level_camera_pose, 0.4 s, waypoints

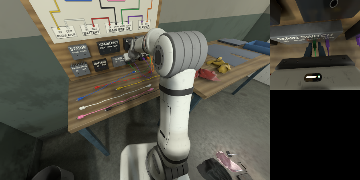R -56 360 693, -30 76 58, 89 0 46, 20. Base. Camera 1255, 0 70 71, 100 0 0
R486590423470576558589500546020 B500500500

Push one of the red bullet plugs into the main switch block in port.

R487585418467576556586500551020
